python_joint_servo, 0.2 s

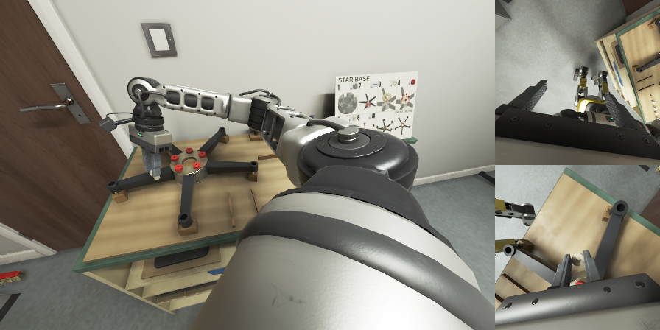R joints 70 51 -63 88 -86 90 -55, 492 -235 121, 0 34 -94, 100 -2 -1, 23. L joints 169 40 -124 89 -34 116 -136, 295 234 485, 0 0 -100, 0 -100 0, 110. Torso joints 370. Base. Head -60 42. Camera 82 -73 450, 37 -64 -67, -87 -50 0
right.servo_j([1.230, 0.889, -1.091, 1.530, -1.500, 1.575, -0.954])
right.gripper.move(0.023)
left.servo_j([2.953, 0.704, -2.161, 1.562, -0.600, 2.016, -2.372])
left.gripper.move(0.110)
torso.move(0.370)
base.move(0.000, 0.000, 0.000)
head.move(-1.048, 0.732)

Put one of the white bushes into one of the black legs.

right.servo_j([1.300, 0.692, -1.120, 1.271, -1.556, 1.593, -1.024])
right.gripper.move(0.000)
left.servo_j([2.954, 0.704, -2.161, 1.562, -0.599, 2.017, -2.372])
head.move(-1.046, 0.732)
